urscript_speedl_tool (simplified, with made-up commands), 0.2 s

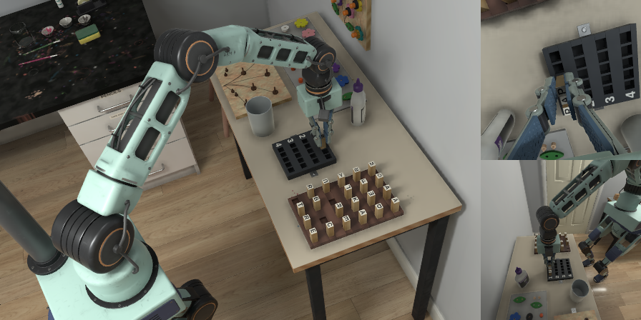R 35 1065 927, 0 100 -1, -95 0 -30, 13. Base. Camera 1126, -13 76 63, 99 17 0

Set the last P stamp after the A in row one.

speedl(in_tool([-0.001, 0.000, 0.020, 0.00, 0.00, 0.00]), a=5)
rq_move(242)
set_base([0.000, 0.000, 0.00])
